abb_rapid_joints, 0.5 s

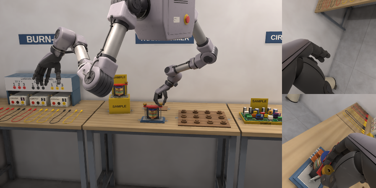R joints -23 37 92 69 -44 -58, 296 -419 119, -2 -1 -100, 76 65 -2, 17, tips 14 31 124, 22 62 125, 5 63 125, -11 40 64, -27 38 58. L joints -10 35 139 14 -100 15, 360 395 415, -16 28 -95, -99 -2 16, 96, tips 15 12 123, 26 -105 124, 5 -106 125, -16 -106 122, -40 -102 103. Torso joints 781. Base. Camera -731 1126 686, 59 -76 -26, -79 -61 -2
T_ROB_R: MoveAbsJ [-22.7,37.3,91.8,69.3,-44.4,-57.8], vmax, fine, tool0;
T_ROB_R: g_MoveTo 16.7;
T_ROB_R: Set_thumb [14.3,31.1,123.9];
T_ROB_R: Set_index [21.8,62.2,125.1];
T_ROB_R: Set_middle [5.0,63.3,125.2];
T_ROB_R: Set_ring [-11.4,40.4,63.6];
T_ROB_R: Set_little [-27.1,37.9,57.8];
T_ROB_L: MoveAbsJ [-9.7,34.6,139.0,14.1,-100.4,14.8], vmax, fine, tool0;
T_ROB_L: g_MoveTo 96.0;
T_ROB_L: Set_thumb [15.0,12.0,123.1];
T_ROB_L: Set_index [25.9,-105.4,124.4];
T_ROB_L: Set_middle [5.0,-106.2,125.3];
T_ROB_L: Set_ring [-16.1,-106.4,121.7];
T_ROB_L: Set_little [-39.7,-102.0,103.2];
Set_torso [781.4];
Set_base [0.0,0.0,0.0];

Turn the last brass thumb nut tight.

T_ROB_R: MoveAbsJ [-28.6,22.4,95.0,6.9,-30.8,22.6], vmax, fine, tool0;
T_ROB_R: g_MoveTo 1.7;
T_ROB_R: Set_thumb [16.6,46.4,119.4];
T_ROB_R: Set_index [20.9,54.8,122.4];
T_ROB_R: Set_middle [5.0,55.2,121.8];
T_ROB_R: Set_ring [-11.4,40.4,58.8];
T_ROB_R: Set_little [-27.1,37.9,55.0];
T_ROB_L: MoveAbsJ [-9.7,34.3,139.0,13.9,-100.5,14.5], vmax, fine, tool0;
Set_base [-0.1,0.0,0.0];
